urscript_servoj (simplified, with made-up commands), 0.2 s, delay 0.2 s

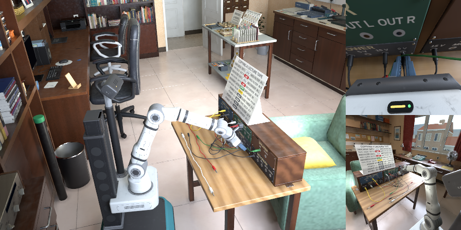R joints 9 17 93 23 33 -34, 709 -55 800, 63 11 -76, 17 -98 0, 10. Torso joints 124. Camera 257 -1567 1862, 3 88 -47, 100 -7 -7
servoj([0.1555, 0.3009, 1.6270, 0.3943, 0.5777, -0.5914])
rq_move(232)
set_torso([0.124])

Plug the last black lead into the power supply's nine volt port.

servoj([0.1473, 0.3289, 1.5910, 0.3878, 0.5762, -0.5792])
rq_move(255)
